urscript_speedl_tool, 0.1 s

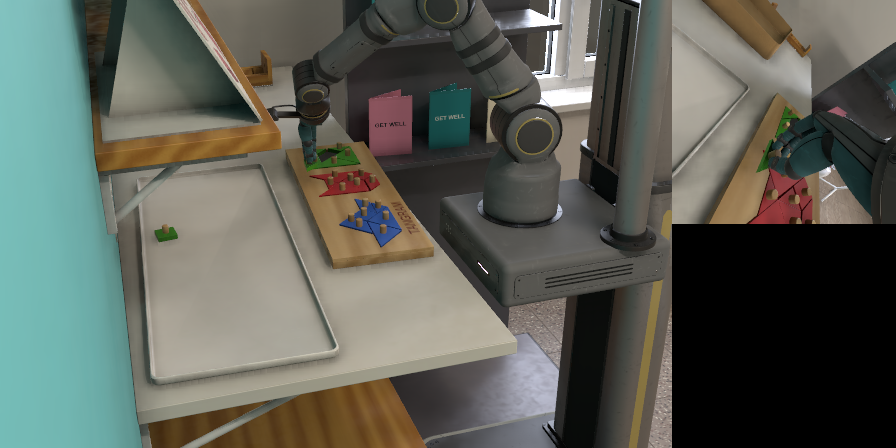R -73 662 1653, 1 100 -1, -1 1 100, 6, tips 13 29 104, 20 49 105, 5 46 105. Base. Camera 736, -1 44 90, 100 3 0

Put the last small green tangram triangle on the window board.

speedl(in_tool([-0.049, 0.211, 0.023, 0.00, 0.00, 0.00]), a=5)
rq_move(245)
set_thumb([0.000, 0.000, 0.000])
set_index([0.000, 0.000, 0.000])
set_middle([0.000, 0.000, 0.000])
set_base([0.000, 0.000, 0.00])
